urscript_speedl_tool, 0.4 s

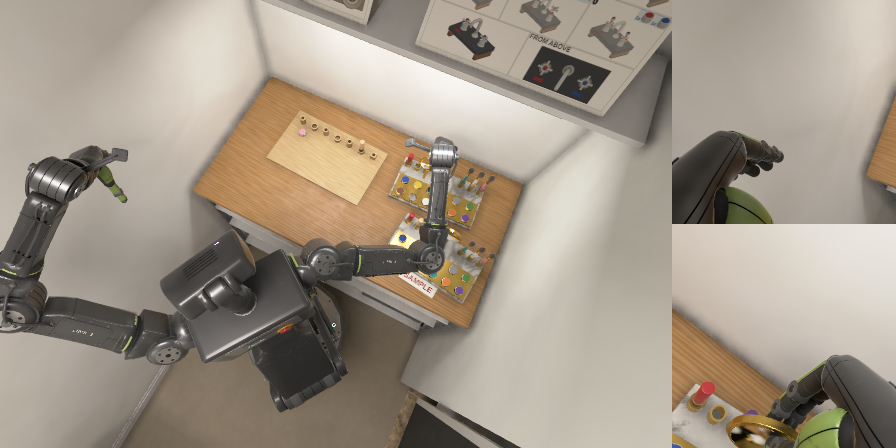R 328 1110 613, -1 100 0, 43 1 90, 3, tips 15 36 124, 24 54 126, 6 55 126, -10 42 57, -22 42 52. L -522 769 377, 0 100 0, 47 0 -88, 96, tips 15 12 123, 21 -106 124, 4 -106 125, -13 -107 122, -28 -104 102. Base. Camera 1304, 0 95 32, 100 0 0

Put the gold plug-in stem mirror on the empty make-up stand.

speedl(in_tool([-0.149, 0.093, 0.025, 0.00, 0.00, -0.04]), a=5) # right
rq_move(255) # right
set_thumb([0.000, 0.000, 0.000]) # right
set_index([0.000, 0.000, 0.000]) # right
set_middle([0.000, 0.000, 0.000]) # right
set_ring([0.000, 0.000, 0.000]) # right
set_little([0.000, 0.000, 0.000]) # right
speedl(in_tool([0.001, 0.000, 0.000, 0.00, 0.00, 0.00]), a=5) # left
rq_move(0) # left
set_thumb([0.000, 0.000, 0.000]) # left
set_index([0.000, 0.000, 0.000]) # left
set_middle([0.000, 0.000, 0.000]) # left
set_ring([0.000, 0.000, 0.000]) # left
set_little([0.000, 0.000, 0.000]) # left
set_base([0.000, 0.000, 0.000])
